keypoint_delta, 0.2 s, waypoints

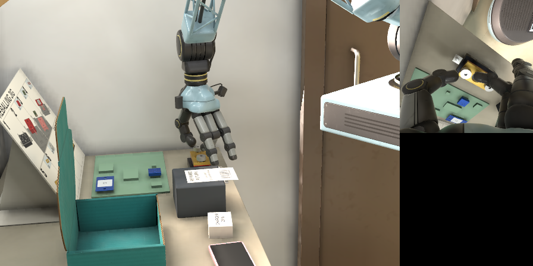R -22 590 1673, 0 100 0, 61 0 -79, 29, tips 0 -28 158, 30 105 171, 0 25 160, -30 105 171. Camera 642, -1 31 95, 100 3 0

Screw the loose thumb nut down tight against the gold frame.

R500500500498500504503500497t500499500i500516489m500501500r500516489
